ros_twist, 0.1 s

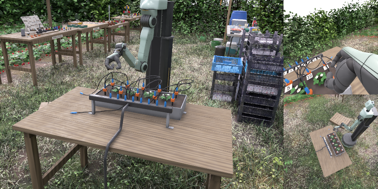R 628 106 974, 36 69 -63, 91 -41 8, 10, tips 23 36 129, 23 77 131, 8 52 89, -14 48 79. Base. Camera 1925 1333 1507, -74 -55 -38, -61 79 3

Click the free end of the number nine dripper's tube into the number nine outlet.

twist: {linear: {x: 0.118, y: -0.218, z: -0.077}, angular: {x: -0.63, y: 0.26, z: 0.04}}
gripper: {position: 0.010}
thumb: {thumb_x: 0.000, thumb_y: 0.000, thumb_z: 0.000}
index: {index_x: 0.000, index_y: 0.000, index_z: 0.000}
middle: {middle_x: 0.000, middle_y: 0.000, middle_z: 0.000}
ring: {ring_x: 0.000, ring_y: 0.000, ring_z: 0.000}
cmd_vel: {linear: {x: 0.000, y: 0.000}, angular: {z: 0.00}}
